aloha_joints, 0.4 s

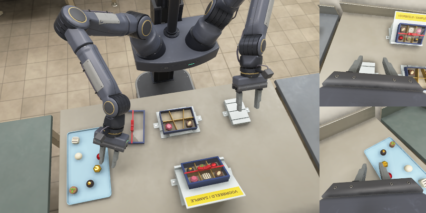R joints 45 41 50 88 83 -48 71, 634 -416 77, 60 -34 -72, -49 -87 0, 36. L joints -27 20 -11 107 125 -26 52, 560 135 147, 67 -3 -74, -4 -100 0, 60. Torso joints 479. Camera 827 -290 851, -43 12 -89, 23 97 3
[-0.463, 0.349, -0.190, 1.859, 2.180, -0.451, 0.916, 0.54, 0.778, 0.711, 0.864, 1.538, 1.444, -0.846, 1.243, 0.33, 0.479]

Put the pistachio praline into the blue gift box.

[-0.463, 0.348, -0.188, 1.857, 2.183, -0.454, 0.912, 0.54, 0.744, 0.835, 0.794, 1.221, 1.450, -0.867, 1.170, 0.33, 0.478]
